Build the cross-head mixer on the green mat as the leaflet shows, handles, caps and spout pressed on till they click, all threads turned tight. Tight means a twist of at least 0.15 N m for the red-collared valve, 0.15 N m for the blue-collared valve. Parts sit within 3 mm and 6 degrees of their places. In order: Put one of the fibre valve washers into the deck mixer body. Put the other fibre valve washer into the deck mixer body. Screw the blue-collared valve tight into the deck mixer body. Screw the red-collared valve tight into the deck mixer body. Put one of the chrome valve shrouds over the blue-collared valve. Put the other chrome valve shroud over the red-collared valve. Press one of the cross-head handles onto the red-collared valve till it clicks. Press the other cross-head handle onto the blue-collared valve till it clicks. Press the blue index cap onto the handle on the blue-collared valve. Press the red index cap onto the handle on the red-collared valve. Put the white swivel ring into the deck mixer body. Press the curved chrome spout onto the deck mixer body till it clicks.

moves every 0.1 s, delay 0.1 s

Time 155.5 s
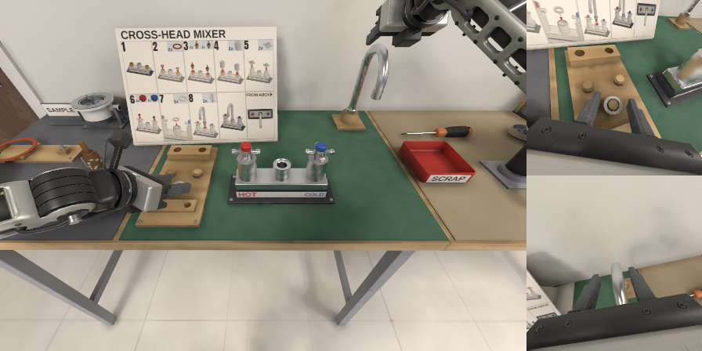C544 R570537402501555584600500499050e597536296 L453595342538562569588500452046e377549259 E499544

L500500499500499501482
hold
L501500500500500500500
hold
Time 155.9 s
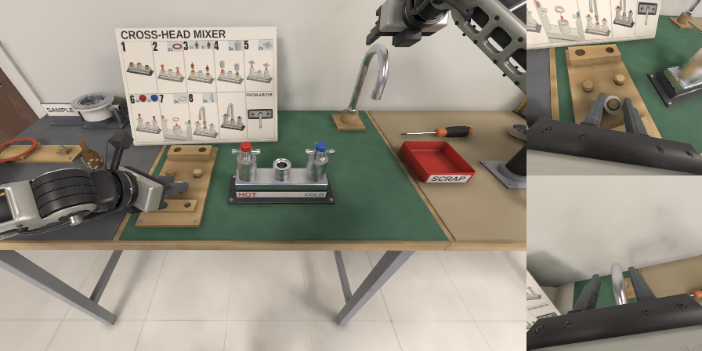C544 R570537402501555584600500499050e597536296 L453595342537562569588501453032e377550259 E499544

L500500500500500500495
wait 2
L499493500
L500485500
L505473499
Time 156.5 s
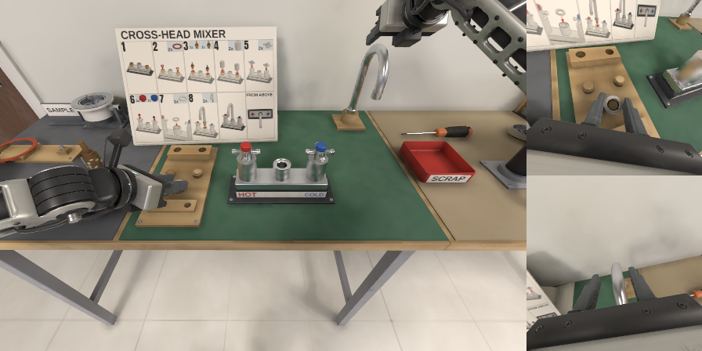C544 R570537402501555584600500499050e597536296 L453593342537562569588501453032e377549259 E499544

L510463497e499486506
L515458494e501486510
L518455492500499500500
L521455489
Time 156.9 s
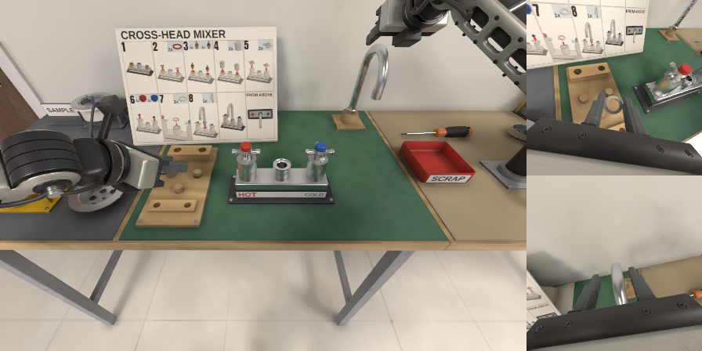C544 R570537402501555584600500499050e597536296 L458576340537562570588501453032e377544261 E499544

L523457486
L526461484
L530464482
L535471481500499500500
